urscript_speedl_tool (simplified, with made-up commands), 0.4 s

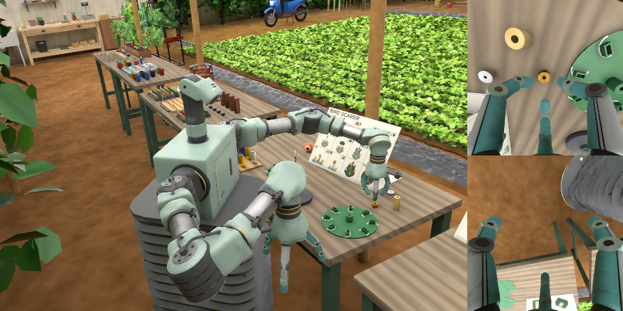R 82 664 774, 1 100 0, 30 0 95, 142, tips 0 -82 147, 71 41 147, -71 41 147. L 505 878 1412, 0 100 -1, -31 -1 -95, 43, tips 0 30 146, 26 -15 147, -26 -15 147. Base. Camera 942, -4 42 91, 100 9 0

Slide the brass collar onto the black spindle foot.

right: speedl(in_tool([0.000, 0.000, 0.000, 0.00, 0.00, 0.00]), a=5)
right: rq_move(0)
right: set_thumb([0.000, 0.000, 0.000])
right: set_index([0.000, 0.000, 0.000])
right: set_middle([0.000, 0.000, 0.000])
left: speedl(in_tool([0.000, -0.004, 0.017, 0.00, 0.00, 0.00]), a=5)
left: rq_move(176)
left: set_thumb([0.000, 0.000, 0.000])
left: set_index([0.000, 0.000, 0.000])
left: set_middle([0.000, 0.000, 0.000])
set_base([0.000, 0.000, 0.000])
